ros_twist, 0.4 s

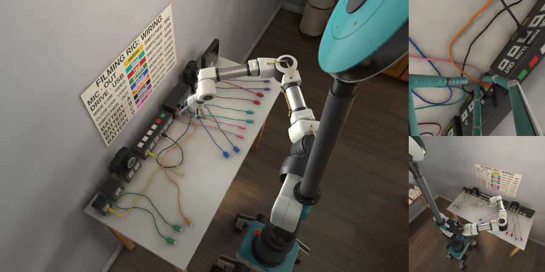R 688 -302 44, 45 2 -89, 89 6 45, 26, tips 0 -29 167, 13 15 201, -8 5 200. Base. Camera 146 500 1367, 25 -47 -85, -88 -47 0

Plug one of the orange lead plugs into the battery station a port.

twist: {linear: {x: 0.000, y: 0.000, z: 0.000}, angular: {x: 0.00, y: 0.00, z: 0.00}}
gripper: {position: 0.028}
thumb: {thumb_x: 0.000, thumb_y: 0.000, thumb_z: 0.000}
index: {index_x: -0.016, index_y: -0.018, index_z: -0.007}
middle: {middle_x: 0.001, middle_y: 0.023, middle_z: 0.003}
cmd_vel: {linear: {x: 0.000, y: 0.000}, angular: {z: 0.000}}
